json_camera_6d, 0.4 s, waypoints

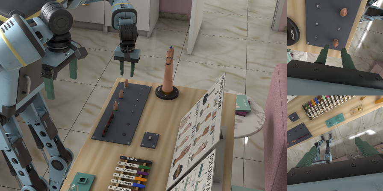R -234 -31 1230, -3 83 56, -39 51 -77, 110. L -77 -105 1973, -4 83 56, -98 -15 16, 36. Base. Camera 1100, 3 -83 -56
{"right": {"position": [-0.234, -0.031, 1.230], "rotation": [0.918, 0.248, -0.309, -0.395, 0.505, -0.767], "gripper": 0.110}, "left": {"position": [-0.077, -0.105, 1.973], "rotation": [-0.215, 0.540, -0.813, -0.976, -0.150, 0.159], "gripper": 0.036}, "base": [0.000, 0.000, 0.000]}

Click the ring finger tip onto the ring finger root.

{"right": {"position": [-0.234, -0.031, 1.230], "rotation": [0.918, 0.248, -0.309, -0.395, 0.505, -0.768], "gripper": 0.110}, "left": {"position": [-0.081, -0.057, 2.006], "rotation": [-0.207, 0.541, -0.815, -0.978, -0.145, 0.152], "gripper": 0.036}, "base": [0.000, 0.000, 0.000]}
